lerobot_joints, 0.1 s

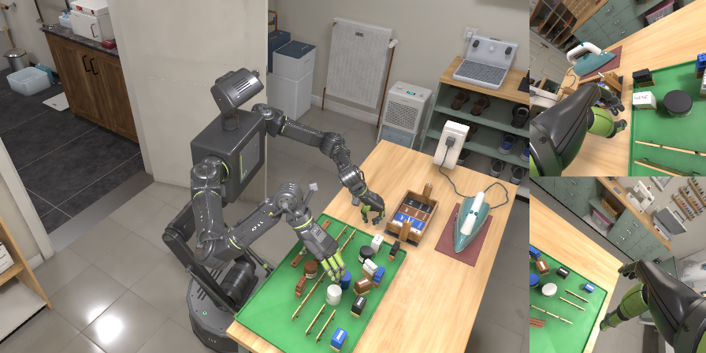R joints 85 56 -39 89 62 -105 26, 520 -399 348, 0 0 -100, 99 -16 0, 96, tips 15 -12 123, 21 106 124, 4 106 125, -13 107 122, -28 104 102. L joints 71 18 -68 88 34 -98 77, 578 67 104, -1 0 -100, -94 -34 1, 14, tips 15 -32 125, 24 -62 125, 6 -61 126, -10 -40 67, -21 -39 60. Torso joints 433. Base. Camera 688 -1120 1256, -33 70 -64, 90 43 0
{"right_j1.pos": 85.4, "right_j2.pos": 56.4, "right_j3.pos": -39.0, "right_j4.pos": 89.2, "right_j5.pos": 62.1, "right_j6.pos": -105.3, "right_j7.pos": 26.4, "right_grip.pos": 100, "right_thumb_x.pos": 15.0, "right_thumb_y.pos": -12.0, "right_thumb_z.pos": 123.1, "right_index_x.pos": 21.1, "right_index_y.pos": 105.6, "right_index_z.pos": 124.2, "right_middle_x.pos": 3.9, "right_middle_y.pos": 106.3, "right_middle_z.pos": 125.3, "right_ring_x.pos": -12.5, "right_ring_y.pos": 106.7, "right_ring_z.pos": 121.6, "right_little_x.pos": -28.2, "right_little_y.pos": 104.4, "right_little_z.pos": 102.2, "left_j1.pos": 70.7, "left_j2.pos": 17.6, "left_j3.pos": -68.4, "left_j4.pos": 88.2, "left_j5.pos": 33.6, "left_j6.pos": -97.9, "left_j7.pos": 77.3, "left_grip.pos": 15, "left_thumb_x.pos": 15.1, "left_thumb_y.pos": -32.1, "left_thumb_z.pos": 124.6, "left_index_x.pos": 23.7, "left_index_y.pos": -61.8, "left_index_z.pos": 125.4, "left_middle_x.pos": 5.8, "left_middle_y.pos": -61.4, "left_middle_z.pos": 125.6, "left_ring_x.pos": -9.9, "left_ring_y.pos": -40.0, "left_ring_z.pos": 66.7, "left_little_x.pos": -21.0, "left_little_y.pos": -39.1, "left_little_z.pos": 59.9, "t1.pos": 433.1, "forward.pos": 0.0, "left.pos": 0.0, "turn_left.pos": 0.0}

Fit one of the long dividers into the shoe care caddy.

{"right_j1.pos": 85.5, "right_j2.pos": 56.3, "right_j3.pos": -39.0, "right_j4.pos": 89.5, "right_j5.pos": 62.1, "right_j6.pos": -105.5, "right_j7.pos": 26.6, "right_grip.pos": 100, "right_thumb_x.pos": 14.9, "right_thumb_y.pos": -12.0, "right_thumb_z.pos": 123.1, "right_index_x.pos": 21.1, "right_index_y.pos": 105.6, "right_index_z.pos": 124.3, "right_middle_x.pos": 3.9, "right_middle_y.pos": 106.3, "right_middle_z.pos": 125.3, "right_ring_x.pos": -12.6, "right_ring_y.pos": 106.7, "right_ring_z.pos": 121.6, "right_little_x.pos": -28.2, "right_little_y.pos": 104.3, "right_little_z.pos": 102.2, "left_j1.pos": 70.6, "left_j2.pos": 17.9, "left_j3.pos": -68.3, "left_j4.pos": 88.5, "left_j5.pos": 33.7, "left_j6.pos": -97.9, "left_j7.pos": 77.3, "left_grip.pos": 15, "left_thumb_x.pos": 15.2, "left_thumb_y.pos": -32.4, "left_thumb_z.pos": 124.4, "left_index_x.pos": 23.9, "left_index_y.pos": -61.3, "left_index_z.pos": 125.6, "left_middle_x.pos": 5.8, "left_middle_y.pos": -61.4, "left_middle_z.pos": 125.6, "left_ring_x.pos": -10.8, "left_ring_y.pos": -40.1, "left_ring_z.pos": 66.2, "left_little_x.pos": -20.7, "left_little_y.pos": -39.1, "left_little_z.pos": 60.1, "t1.pos": 433.1, "forward.pos": -1.3, "left.pos": 4.0, "turn_left.pos": -0.6}
